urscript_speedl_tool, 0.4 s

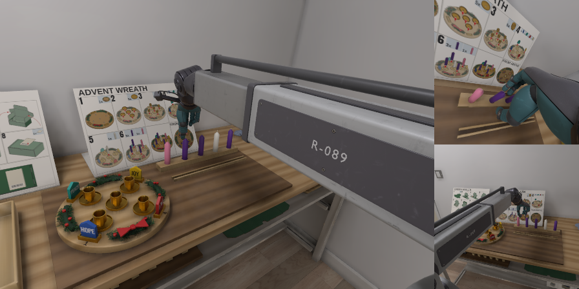R -85 336 774, 0 100 0, -11 0 99, 38, tips 15 21 122, 23 74 123, 6 74 123, -9 32 79, -18 33 70. Base. Camera 493, 4 43 90, 100 -10 0

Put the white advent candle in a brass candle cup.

speedl(in_tool([-0.209, 0.169, -0.021, -0.01, 0.00, -0.28]), a=5)
rq_move(149)
set_thumb([0.000, 0.000, 0.000])
set_index([0.000, 0.000, 0.000])
set_middle([0.000, 0.000, 0.000])
set_ring([0.000, 0.000, 0.000])
set_little([0.000, 0.000, 0.000])
set_base([0.000, 0.000, 0.000])
